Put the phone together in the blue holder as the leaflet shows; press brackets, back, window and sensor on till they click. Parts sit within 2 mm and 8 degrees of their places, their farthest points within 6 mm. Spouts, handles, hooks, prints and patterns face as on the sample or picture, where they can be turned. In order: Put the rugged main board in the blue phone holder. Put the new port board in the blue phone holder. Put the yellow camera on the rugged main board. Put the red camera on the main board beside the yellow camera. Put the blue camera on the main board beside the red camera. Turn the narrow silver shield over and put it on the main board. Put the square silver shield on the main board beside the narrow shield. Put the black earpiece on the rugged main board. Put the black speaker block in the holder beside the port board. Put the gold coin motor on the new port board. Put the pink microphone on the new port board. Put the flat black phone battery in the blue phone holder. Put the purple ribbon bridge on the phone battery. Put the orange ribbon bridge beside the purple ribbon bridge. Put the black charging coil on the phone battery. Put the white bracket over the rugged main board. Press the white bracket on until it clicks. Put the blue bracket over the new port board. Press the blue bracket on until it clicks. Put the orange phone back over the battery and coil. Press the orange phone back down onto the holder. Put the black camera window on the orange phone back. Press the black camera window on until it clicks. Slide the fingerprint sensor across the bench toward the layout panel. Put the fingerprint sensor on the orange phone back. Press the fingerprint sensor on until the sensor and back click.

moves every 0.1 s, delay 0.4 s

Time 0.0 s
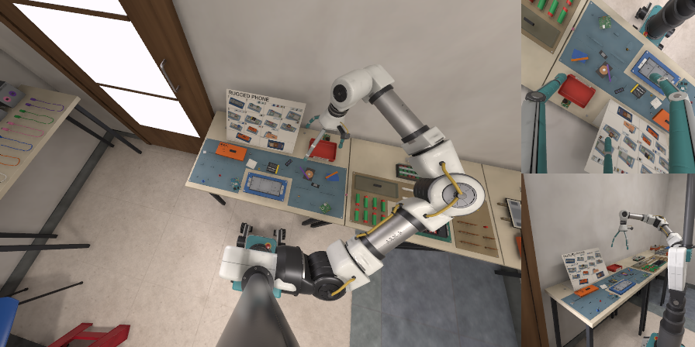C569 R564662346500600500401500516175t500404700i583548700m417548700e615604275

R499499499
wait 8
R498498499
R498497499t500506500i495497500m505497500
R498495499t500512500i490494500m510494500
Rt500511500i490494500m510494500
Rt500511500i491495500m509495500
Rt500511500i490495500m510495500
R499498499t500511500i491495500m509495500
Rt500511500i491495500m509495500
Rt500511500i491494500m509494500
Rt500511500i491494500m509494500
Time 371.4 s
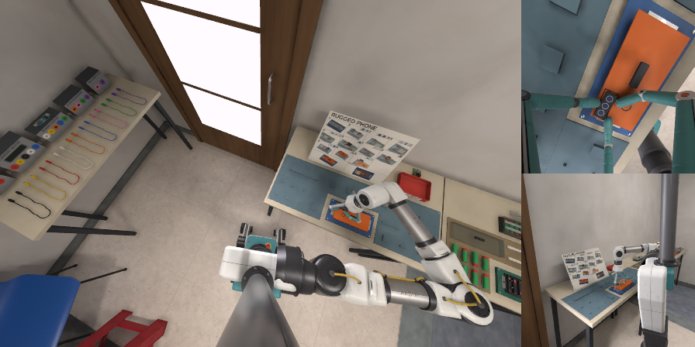C569 R607733287500600500451500413029t500479667i518511667m481511667e643650207

Rm504497500
Rm504497500
Rm504497500
Rm505497500
hold
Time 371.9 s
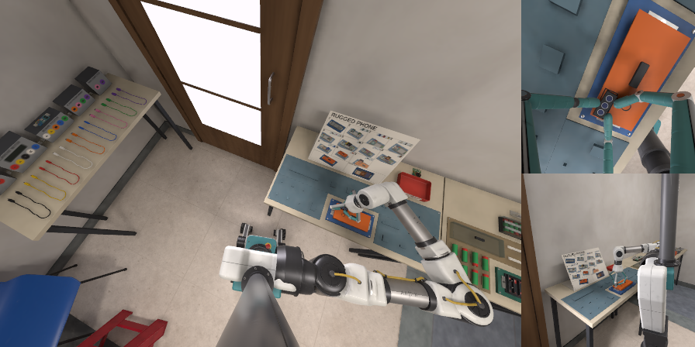C569 R607733287501600500451500413024t500478668i515509667m487508668e643650207

Rm505496499
Rm505496499
hold
Rm505496499
Rm505496499
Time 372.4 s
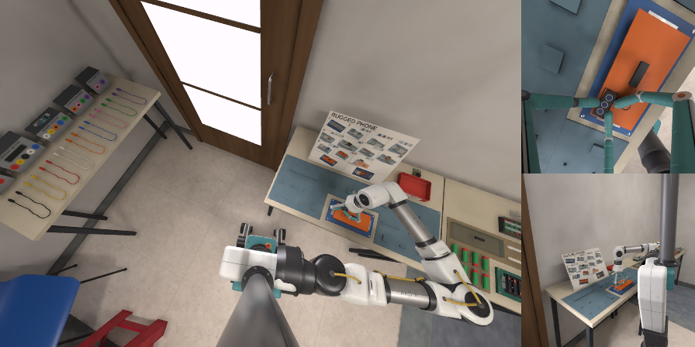C569 R607732287501600500451500413021t500478668i515509667m491506668e644650207

hold
Rm502498499
Rt500502498i498498499m503497497
Rt500502499
Rm503497498
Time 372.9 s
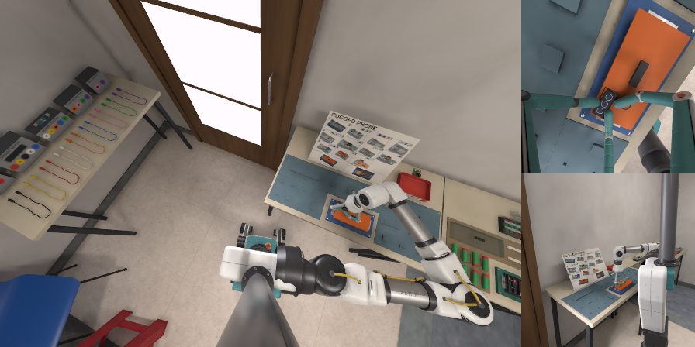C569 R607732287501600500451500413020t500478668i515509667m493506669e644650207

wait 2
Ri501501500m502497498
Rt500501500i503502501m496501499
Rt500499500i505503501m490504499
Rm489505500
Ri503502500m492504500
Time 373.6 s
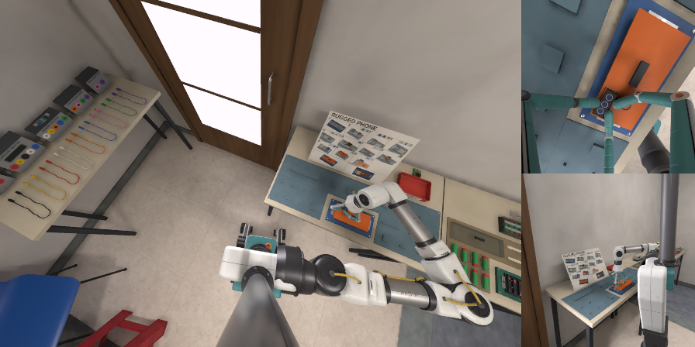C569 R607732287501600500451500413018t500478667i514508667m493506668e644650207

hold
hold
hold
R498496499
R498493499m499500501
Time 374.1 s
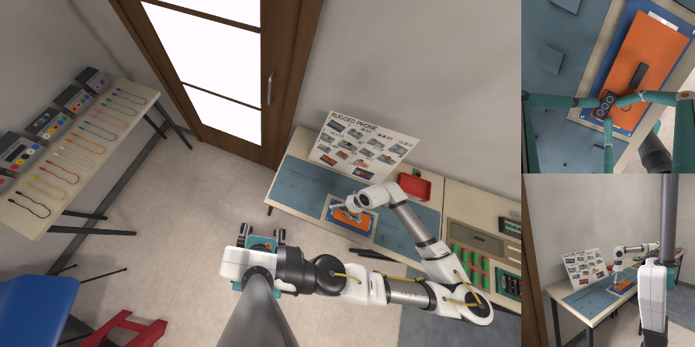C569 R607733287501600500451500413031t500478667i519511667m481511667e643650207

R499492499
R499492500m501500500
R499494500
hold
hold
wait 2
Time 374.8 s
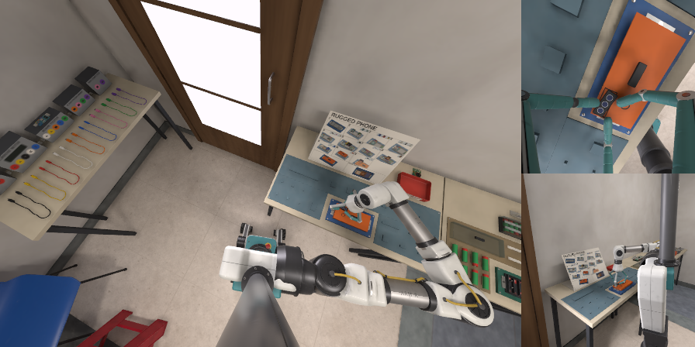C569 R607731287501600500451500413032t500478667i519511667m480511668e643650206

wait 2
R499500499500503500500
R499501499500505500500
R499504499500506501500
R499505499
R499504499500503500500
hold
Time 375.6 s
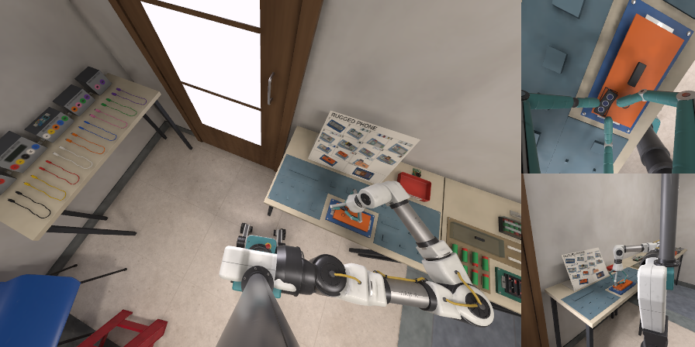C569 R607730287500600500450500413032t500478667i519511667m481511668e643650207

hold
hold
hold
Rt500505500i496497500m504497500
hold
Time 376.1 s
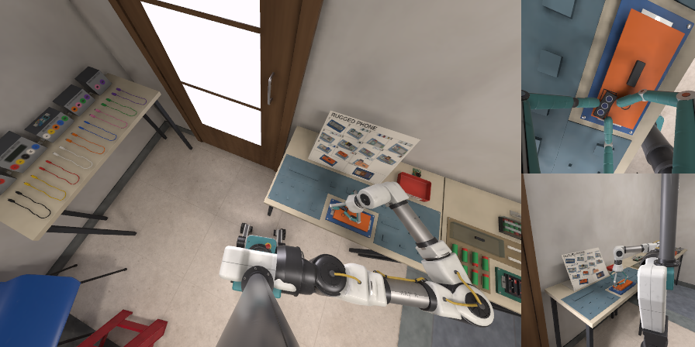C569 R607732287500600500445500416032t500478667i519511667m481511668e643650207

Rt500505500i496498500m504497500
Rt500499500i496498500m504497500
Ri496497500m499500500
Ri496497500m499500500
Ri496497500
Rt500501499i499499499m502499499
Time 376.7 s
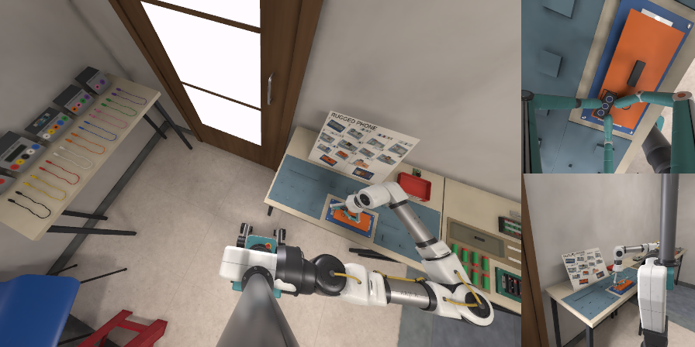C569 R607732287500600500445500416023t500482668i515509667m485509668e643650207

Rt500502499m503498499
Ri499499499
Ri499499499
Rt500501500
hold
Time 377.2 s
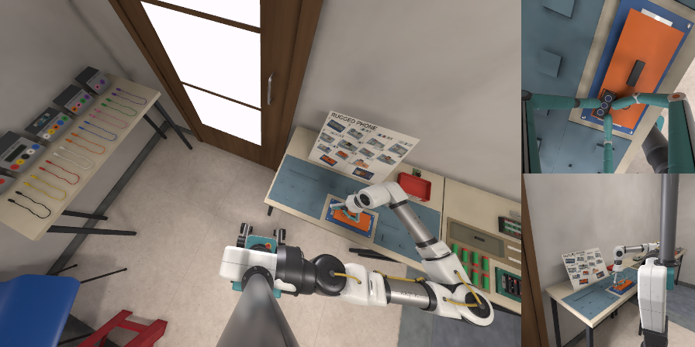C569 R607732287500600500445500416020t500480667i511507668m486508667e643650207

hold
R499498499500499500500
R499498499500497500500
R499498499500493500500
R499498499500489500500
R499498499500488500500
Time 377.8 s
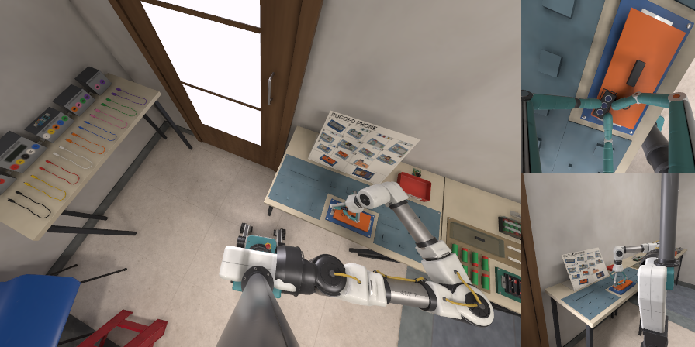C569 R607732287500600500445500416018t500481667i511507667m487507667e643650207

R499498499500490500500
hold
hold
hold
hold
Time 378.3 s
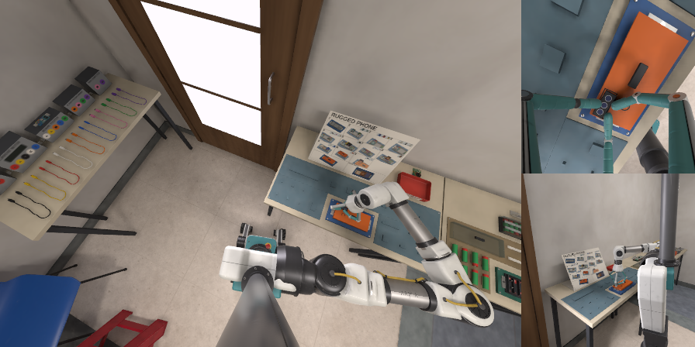C569 R607732287500600500454500411018t500481667i511507667m488507667e643650206

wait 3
R499500499t500502499i500498500
R499501499
hold
R499502499
hold
hold
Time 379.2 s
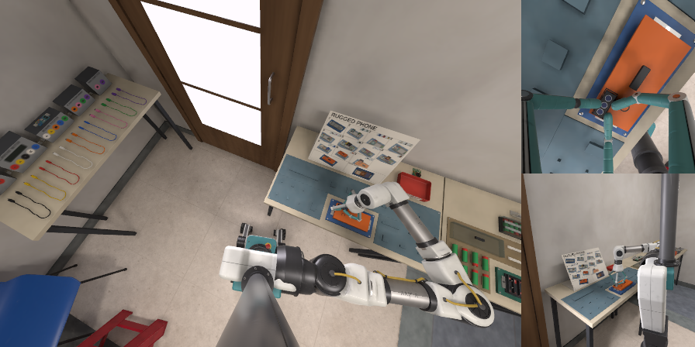C569 R607732287500600500458500409018t500481667i511507667m488507667e643650206

hold
hold
hold
Rt500501500i500499500
R499500499t500500501i499500500m500500501
Rt500499500i501501500m499501500
